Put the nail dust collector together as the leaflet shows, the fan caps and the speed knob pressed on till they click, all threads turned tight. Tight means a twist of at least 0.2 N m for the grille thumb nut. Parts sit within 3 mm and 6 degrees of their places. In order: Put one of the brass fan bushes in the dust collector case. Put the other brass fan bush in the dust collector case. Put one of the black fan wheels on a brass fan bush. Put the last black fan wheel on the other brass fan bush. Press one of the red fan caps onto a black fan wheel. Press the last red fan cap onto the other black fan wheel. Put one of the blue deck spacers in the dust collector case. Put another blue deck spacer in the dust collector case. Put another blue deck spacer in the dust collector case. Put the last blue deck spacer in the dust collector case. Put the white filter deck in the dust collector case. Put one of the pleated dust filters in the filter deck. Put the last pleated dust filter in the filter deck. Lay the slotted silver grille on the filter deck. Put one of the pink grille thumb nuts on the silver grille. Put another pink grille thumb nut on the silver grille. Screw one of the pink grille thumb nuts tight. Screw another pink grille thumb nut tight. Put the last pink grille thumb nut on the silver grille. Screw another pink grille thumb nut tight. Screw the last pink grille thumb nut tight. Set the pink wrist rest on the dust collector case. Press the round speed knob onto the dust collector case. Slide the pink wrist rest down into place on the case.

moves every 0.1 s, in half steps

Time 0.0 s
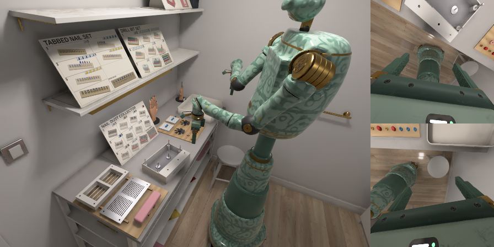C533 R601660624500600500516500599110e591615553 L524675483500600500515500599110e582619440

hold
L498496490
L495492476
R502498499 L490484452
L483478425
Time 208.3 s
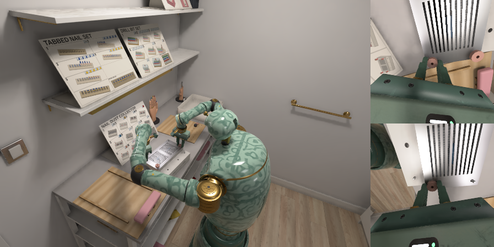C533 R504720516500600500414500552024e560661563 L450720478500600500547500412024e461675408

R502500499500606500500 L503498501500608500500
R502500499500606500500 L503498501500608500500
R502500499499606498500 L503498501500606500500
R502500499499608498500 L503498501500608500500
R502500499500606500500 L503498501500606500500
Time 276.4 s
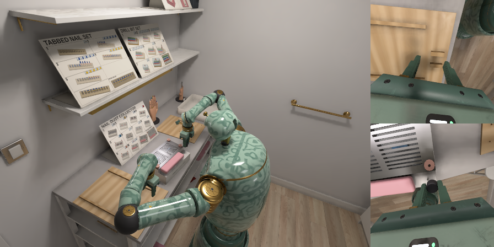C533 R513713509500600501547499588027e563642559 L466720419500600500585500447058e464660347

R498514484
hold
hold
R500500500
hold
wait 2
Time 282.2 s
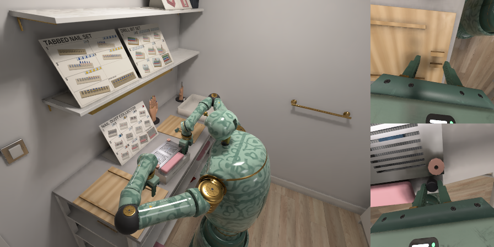C533 R513726507500600500547500588027e557649560 L466720419500600500585500447058e464661347

hold
R499498498
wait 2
R500498500500500500510 L506488509
L512476525500500500503
R500500500 L527470556
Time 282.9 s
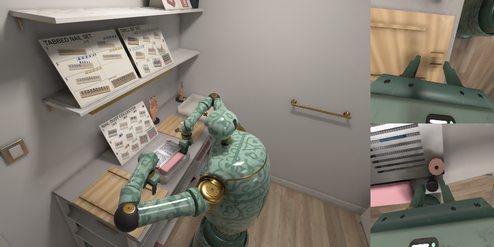C533 R513726507500600500547500588037e557649560 L467718421500600500585500447061e463659350

L539470581
L545472596
R502496499 L549476601500502500500
R502484499 L550480603
R503468501 L550482603
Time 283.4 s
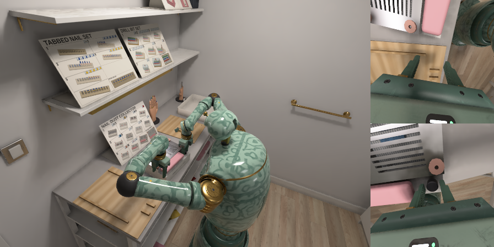C533 R513725507500600500547500588037e557648560 L478711446499600499584500446061e458650378

R505442507 L551486605502502499500
R513424516 L549490601
R531428535 L542500589
R548448556 L534510568
R557480572502502499500 L520516539
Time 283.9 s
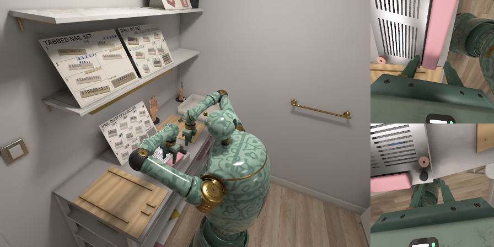C533 R519709514499600500547501588037e573643562 L489710470500600499584500446061e463647404

R558504580 L506514515
R552516587501502497500 L498510501
R542520593 L499504498
R526520597
R512520601
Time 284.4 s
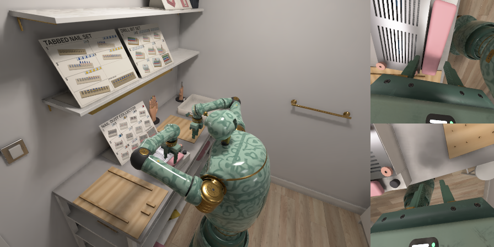C533 R530712538500600499549501587037e597657566 L490712472500600500584500446061e463648406

R503524598502502499500
R499530589
R499532563
R501528530
R500516511
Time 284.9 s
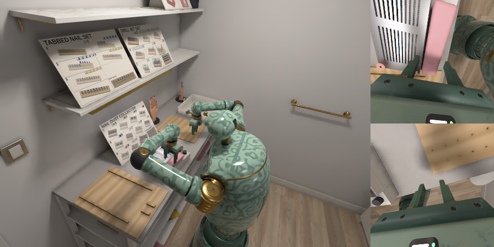C533 R530719556500600499549501587037e602663566 L490712472500600500584500446061e463648406

hold
hold
hold
L502508499
L504520499
L504526500
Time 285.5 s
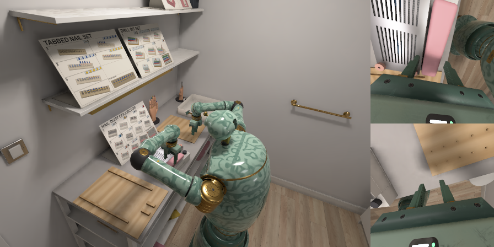C533 R530720557500600500549500587037e602664566 L490714472500600500584500446061e463650406

L504526500500498500500
L504522499
L502516499
L500508500
hold
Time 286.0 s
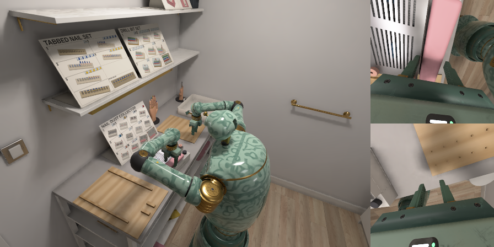C533 R530720557500600500549500587037e602664566 L491719472500600500584500446061e463653407

hold
L502500499502500499460
L502500499502500499460
L499500498500500500460
L499500498500500500490
L500500500500500500490
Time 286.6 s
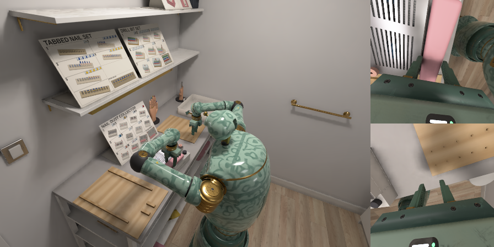C533 R530720557500600500549500587037e602664566 L491719472500600500584500446049e462653407

L502500499500500500490
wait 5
L503496501
L504492505
L503494507
L503500507
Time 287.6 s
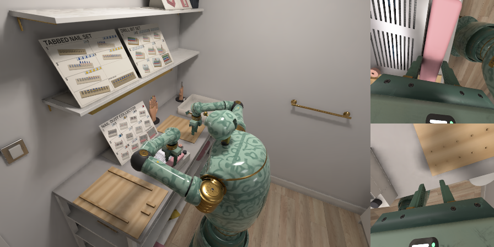C533 R530720557500600500549500587037e602664566 L491719473500600500584500446049e463653408

L504506505
L503508501
L500508500
L499506498
L502504499
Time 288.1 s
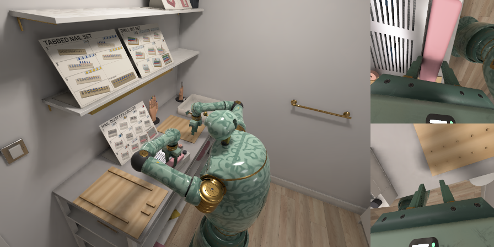C533 R530720557500600500549500587037e602664566 L491721474500600500584500446049e463654409

L502500499
hold
hold
L500500500500500500511
hold
hold
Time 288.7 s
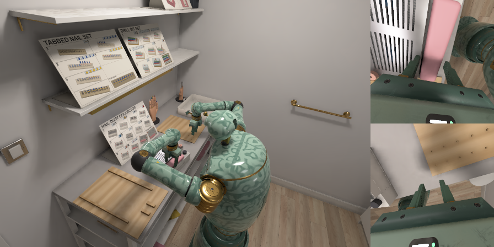C533 R530720557500600500549500587037e602664566 L491721474500600500584500446060e463654409

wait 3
L501496497
L501482497
L497468493
L482466462
L466474427
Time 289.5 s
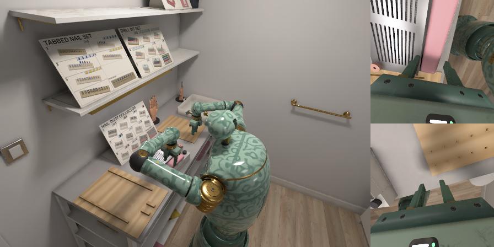C533 R530720557500600500549500587037e602664566 L489715468500600500584500446060e462651405

L456484406
L453494398
L453500398
L453502398497498499500
L452506396
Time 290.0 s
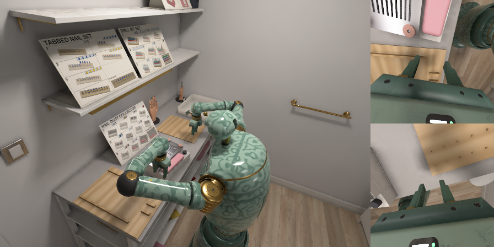C533 R530720557500600500549500587037e602664566 L477714442500600501585500447060e458651376

L452508396
L453512400
L456518408
L471522432
L484522459
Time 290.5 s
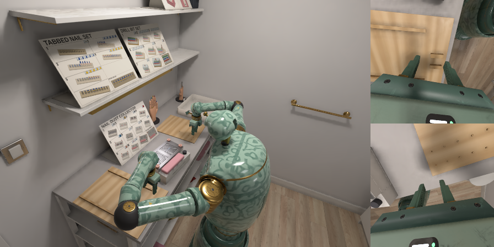C533 R530720556500600500549500587037e602664566 L467719420501600501585500447060e463658349

L493514483
L498506494
hold
hold
hold
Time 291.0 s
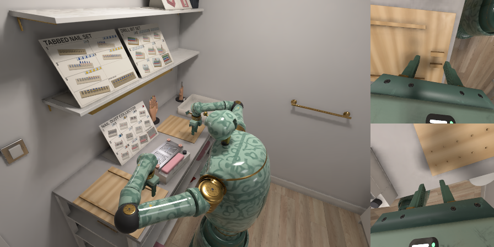C533 R530720557500600500549500587037e602664566 L466720419500600500585500447060e464659347

hold
hold
hold
hold
hold
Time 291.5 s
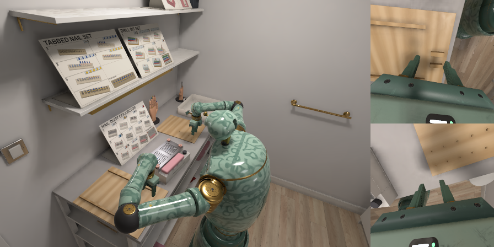C533 R530720557500600500549500587037e602664566 L466720419500600500585500447060e464659348

done
